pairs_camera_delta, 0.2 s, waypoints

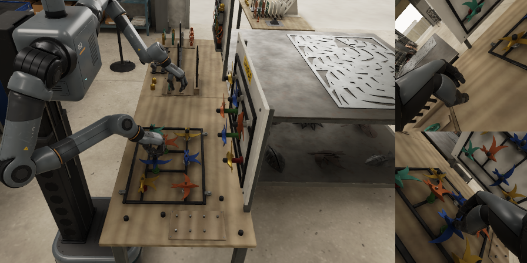R -175 89 1185, 1 77 64, 94 -23 26, 5, tips 17 35 124, 25 58 125, 6 56 125, -13 40 67. L -111 -231 1552, -3 78 62, -99 -13 11, 26, tips 16 -26 124, 25 -68 125, 6 -68 124, -13 -40 66. Base. Camera 913, 4 -79 -62

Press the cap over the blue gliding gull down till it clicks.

R: position x=+0 y=+6 z=+5 rotation rx=+0.1 ry=+0.0 rz=+0.0 grip=-5 thumb thumb_x=+0 thumb_y=+4 thumb_z=+0 index index_x=+0 index_y=-5 index_z=+0 middle middle_x=+0 middle_y=-4 middle_z=+0 ring ring_x=+0 ring_y=+0 ring_z=+0 | L: position x=+0 y=+0 z=+0 grip=-1 thumb thumb_x=+0 thumb_y=-1 thumb_z=+0 index index_x=+0 index_y=+0 index_z=+0 middle middle_x=+0 middle_y=+0 middle_z=+0 ring ring_x=+0 ring_y=+0 ring_z=+0 | base forward=+0 left=+0 turn_left=+0.0
